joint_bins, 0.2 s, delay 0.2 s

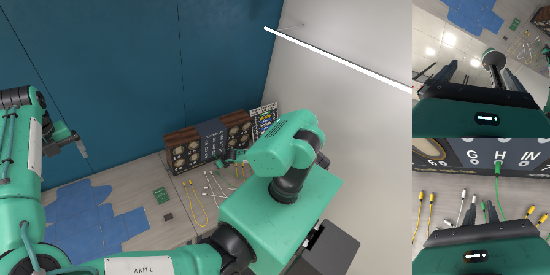R joints 16 45 -44 95 23 -56 46, 576 -334 96, 49 -2 -87, -5 -100 0, 26. L joints -18 137 33 87 134 -98 21, 528 397 780, 0 0 -100, 0 -100 0, 110. Torso joints 867. Base. Camera -34 391 1283, 50 -50 -70, -70 -71 1

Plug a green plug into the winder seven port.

126 121 127 114 122 139 127 61 128 128 128 128 128 128 128 255 128 128 128 128
